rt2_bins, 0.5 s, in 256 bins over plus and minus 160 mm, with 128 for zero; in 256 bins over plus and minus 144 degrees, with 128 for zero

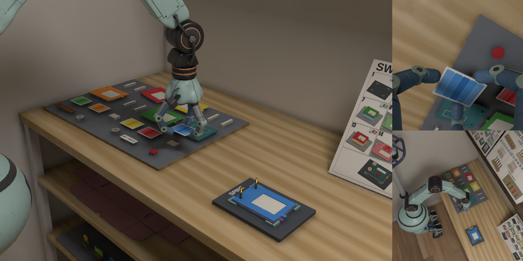R 441 -149 73, 0 -1 -100, 3 100 -1, 52, tips 0 -34 137, 30 17 136, -29 16 136. Base. Camera -264 -878 580, 64 62 -44, 70 -71 2

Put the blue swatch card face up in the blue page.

0 117 38 131 128 128 128 190 128 128 128 128 128 128 128 128 128 128 128 128
